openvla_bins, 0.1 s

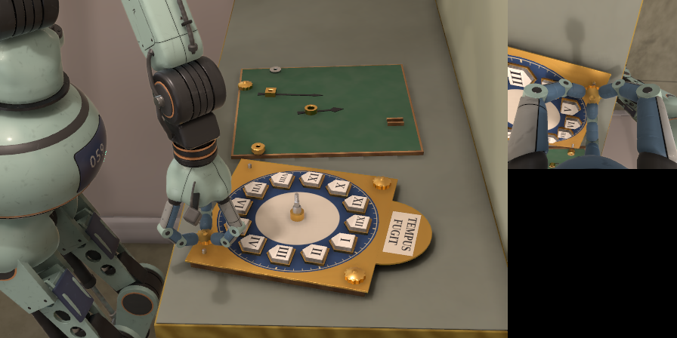R -71 102 1152, 5 81 58, -85 -27 45, 22, tips 0 -20 132, 16 9 131, -16 9 132. Base. Camera 781, -5 -82 -57

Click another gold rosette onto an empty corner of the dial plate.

128 129 128 128 128 128 13 128 128 128 128 128 128 128 128 128 128 128 128
